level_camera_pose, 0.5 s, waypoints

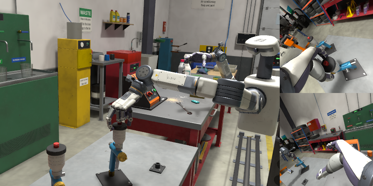R 351 184 1631, -46 43 -78, -88 -31 35, 96, tips 15 -12 123, 21 106 124, 4 106 125, -13 107 122, -28 104 102. L -59 378 1003, 0 100 0, 83 0 56, 66, tips 15 -6 125, 24 -87 125, 6 -88 125, -10 -40 66, -22 -39 59. Base. Camera 654, 1 24 97, 100 -5 0
R588546658454543422412469535096t500500500i500500500m500500500r500500500l500500500 L485594501500600500583500556066t500500500i500500500m500500500r500500500l500500500 B500500500

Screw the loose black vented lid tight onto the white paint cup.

R587546658454543422412469535096 L485594501500600500493500600066t501500500l501501500
